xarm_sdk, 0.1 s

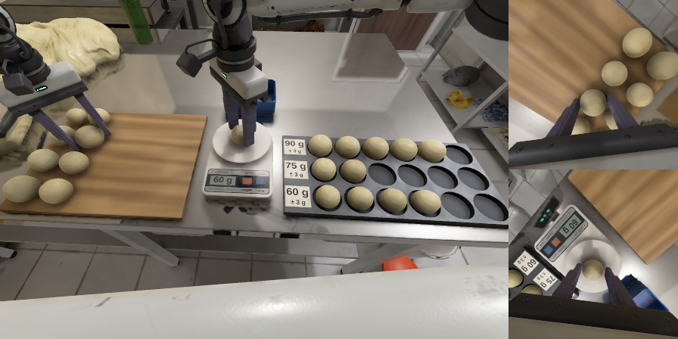R 488 2 65, 0 0 -100, 87 50 0, 57. L 528 383 32, 0 0 -100, -61 79 0, 65. Base. Head -4 56. Camera 141 -5 419, 56 -4 -83, -7 -100 0
right.set_servo_cartesian([488.4, 1.9, 64.6, 180.0, 0.1, 120.1])
right.set_gripper_position(378)
left.set_servo_cartesian([528.5, 383.4, 31.6, 179.8, 0.2, -142.2])
left.set_gripper_position(435)
base.move(0.0, 0.0, 0.0)
head.move(-4.0, 56.0)

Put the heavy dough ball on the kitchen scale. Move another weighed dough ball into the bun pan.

right.set_gripper_position(358)
left.set_servo_cartesian([528.5, 383.3, 31.8, 179.9, 0.2, -142.3])
left.set_gripper_position(415)
head.move(-3.9, 55.9)
